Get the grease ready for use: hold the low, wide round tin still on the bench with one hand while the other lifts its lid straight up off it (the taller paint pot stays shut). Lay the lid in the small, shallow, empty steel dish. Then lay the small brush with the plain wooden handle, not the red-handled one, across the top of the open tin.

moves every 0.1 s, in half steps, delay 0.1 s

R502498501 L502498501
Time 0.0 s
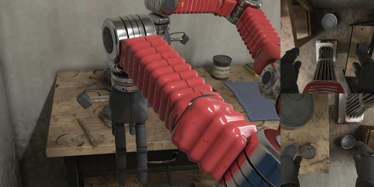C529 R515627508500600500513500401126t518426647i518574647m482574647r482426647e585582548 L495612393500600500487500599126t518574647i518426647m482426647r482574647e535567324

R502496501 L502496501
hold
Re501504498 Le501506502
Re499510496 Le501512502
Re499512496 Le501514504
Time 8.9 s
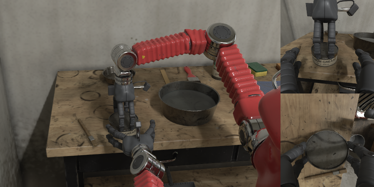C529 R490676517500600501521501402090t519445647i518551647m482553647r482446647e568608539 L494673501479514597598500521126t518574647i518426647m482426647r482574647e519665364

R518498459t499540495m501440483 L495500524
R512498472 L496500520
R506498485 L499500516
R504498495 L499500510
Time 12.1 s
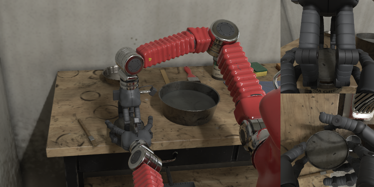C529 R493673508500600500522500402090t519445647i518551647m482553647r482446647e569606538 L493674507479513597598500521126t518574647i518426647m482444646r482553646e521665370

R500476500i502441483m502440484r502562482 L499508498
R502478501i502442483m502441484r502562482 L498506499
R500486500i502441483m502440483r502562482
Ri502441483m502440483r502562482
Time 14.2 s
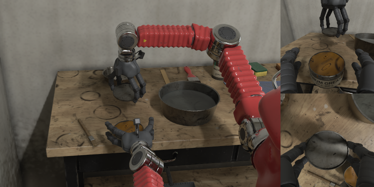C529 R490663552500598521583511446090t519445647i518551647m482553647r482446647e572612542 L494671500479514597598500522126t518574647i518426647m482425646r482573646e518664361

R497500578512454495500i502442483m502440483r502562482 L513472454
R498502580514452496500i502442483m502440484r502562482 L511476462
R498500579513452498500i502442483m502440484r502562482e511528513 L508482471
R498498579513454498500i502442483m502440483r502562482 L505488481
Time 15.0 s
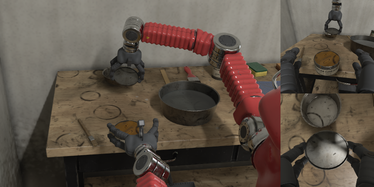C529 R488664586487593533599509515090t519445647i518551647m482553647r482446647e574621546 L497666490479514597598500522126t518574647i518426647m482426647r482574646e516663351

R500498579514454496500i502442483m502440483r502562482
R500500573512456495500i502441483m502440483r502562482
R500500566511462497500i502441483m502440483r502562482
R499500554511468497500i502442483m502440484r502562482
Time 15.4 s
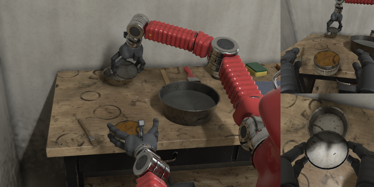C529 R488665603479591535589503546090t519445647i518551647m482553647r482446647e573625547 L497666490479514597598500521126t518574647i518426647m482426647r482574646e516663352

R499498541509476498500i502442483m502441484r502562482
R500496529504484499500i502442483m502440483r502562482
Ri502442483m502440483r502562482
Ri502442483m502440484r502562482
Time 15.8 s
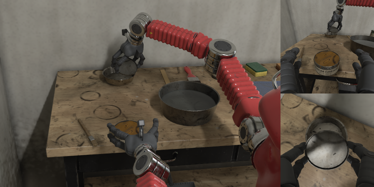C529 R487665609475590536582500557090t519445647i518551647m482553647r482446647e572626547 L497666490479514597598500522126t518574647i518426647m482426647r482574646e516663352

R501496498502500501500i502442483m503441484r502562482
Ri503442483m503441484r502562482
Ri503442483m503440483r502562482
R498500508i503442483m503440483r502562482
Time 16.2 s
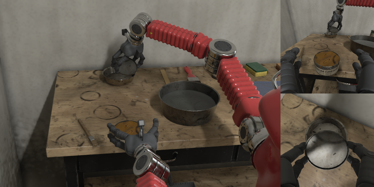C529 R487665609475590536582500557090t519445647i518551647m482553647r482446647e572626547 L497666490479514597598500521126t518574647i518426647m482426647r482574646e516663352

R488506521i503442483m503441484r502562482
R481512530i503442483m503441484r503562482
R479516531t499539495i503442483m503441484r503562482
R481516532500500500500i503442483m503441484r503562482e443488480
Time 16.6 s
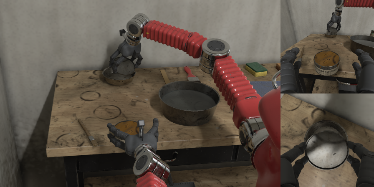C529 R483668614475590536582500557090t519445647i518551647m482553647r482446647e564625545 L496666490479514597598500522126t518574647i518426647m482426647r482574646e516663352

R483518531i503442483m503441484r503562482e440492477
R486522521i503442483m503441484r503562482
R492528512i503442483m503441484r503562482
R498526508i503442483m503441484r503562482
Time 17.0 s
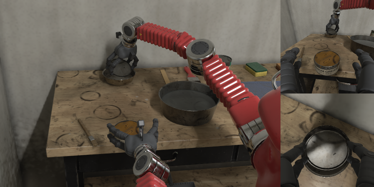C529 R480673619475590536582500557090t519445647i518551647m482553647r482446647e554625541 L496666490479514597598500522126t518574647i518426647m482426647r482574646e516663352

R501524502i503442483m503441484r503562482
R502520499i503442483m503441484r503562482
R502516501i503442483m503441484r503562482
R504508501i503442483m503441484r503562482
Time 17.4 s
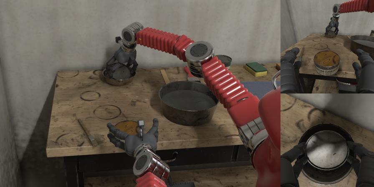C529 R480677619475590536582500557090t519445647i518551647m482553647r482446647e555626542 L497666490479514597598500521126t518574647i518426647m482426647r482574646e516663352

Ri503442483m503441484r503562482
R504502501i503442483m503441484r503562483
Ri503442483m503441484r503562483
Rt499534498i502449488m502448489r502554488
Rt499514500i501477499m501477499r501524499
Rt500499500i500500501m500500501r500500501
Ri500501500m500501500r500499500
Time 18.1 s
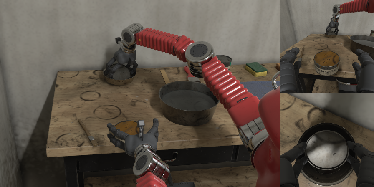C529 R480678619475590536582500557092t519444647i518552647m482553647r482445647e555627542 L497666490479514597598500521126t518574647i518426647m482426647r482574646e516663352

Rm500501500
Rt500501500i500501500m500501500
Rt500499500i500501500m500503500r500498500
R504488501i500501500
R504472501t500499500i500501500m500504499
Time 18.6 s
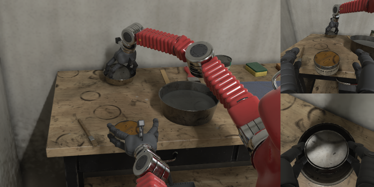C529 R480678619475590536582500557097t519442647i518555647m482554648r482444647e554627542 L497666490479514597598500521126t518574647i518426647m482426647r482574646e516663352

R505460495t500502500m500505499r500498500
R510456488t500508500i500493500m500494500r500507500
R513464483t500514500i500484500m500483501r500517501
R514474479t499500500i500502500m500500499r500500499
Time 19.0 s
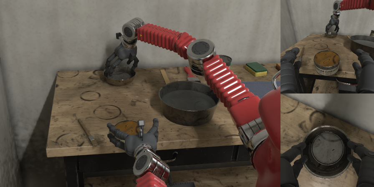C529 R481670618475590536582500557090t519446647i518552647m482555647r482445647e558623542 L497666490479514597598500521126t518574647i518426647m482426647r482574646e516663352

R513486485i500507499m500504499r500496499
Rt500493500i500510499m500508499r500492499
hold
hold
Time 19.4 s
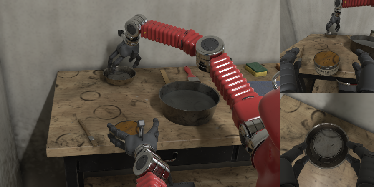C529 R483668615475590536582500557095t518444647i518555647m482555647r482445647e562622543 L497666490479514597598500521126t518574647i518426647m482426647r482574646e516663352

R504494466496502499500t500501500i500499500m500499500r500501500
R506494429492506498500t500498500i500503500m500503500r500498500
R510492401489510495500t500494500i500506500m500506500r500494500
R512492385487510494500t500491500i500509500m500510500r500490500
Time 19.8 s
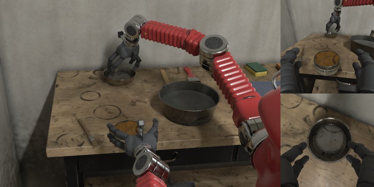C529 R483668608477591534584501555095t519444647i518556647m482555647r482445647e567621544 L497666490479514597598500521126t518574647i518426647m482426647r482574646e516663352

R513494375485512494500t500489500i500511500m500511500r500489500
R513492375483512493500t500489500i500511500m500511500r500489500
R513492375484512491500t500491500i500510500m500509500r500491500
R511494374484512491500
